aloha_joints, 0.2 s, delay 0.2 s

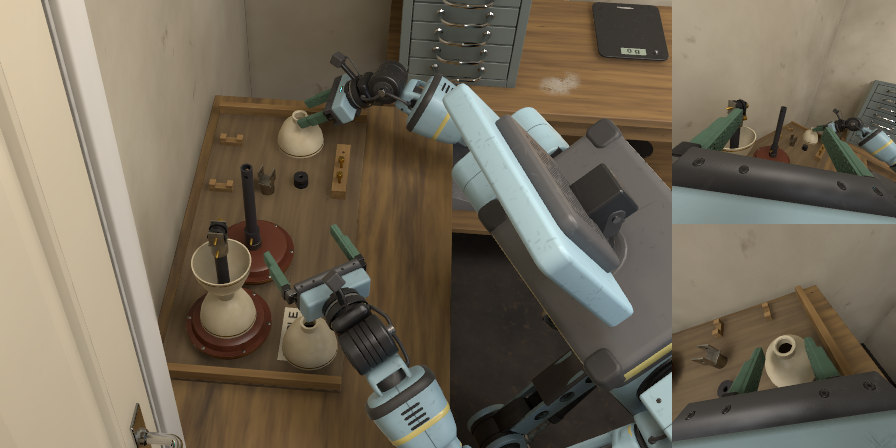R joints -6 34 71 101 -120 55 -10, 253 -788 101, 66 -48 -57, -59 -81 0, 56. L joints 84 -9 -52 91 -113 35 -20, 469 -272 323, 9 -100 3, -100 -9 -1, 110. Torso joints 335. Base. Camera 822 651 1523, -27 -60 -76, -92 40 1
[1.461, -0.150, -0.912, 1.594, -1.964, 0.612, -0.349, 1.00, -0.111, 0.592, 1.243, 1.757, -2.099, 0.960, -0.183, 0.50, 0.335, 0.000, 0.000, 0.000]

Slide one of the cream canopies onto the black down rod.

[1.461, -0.150, -0.912, 1.594, -1.963, 0.612, -0.350, 1.00, -0.082, 0.617, 1.201, 1.701, -2.112, 0.928, -0.193, 0.50, 0.335, 0.000, 0.000, 0.000]
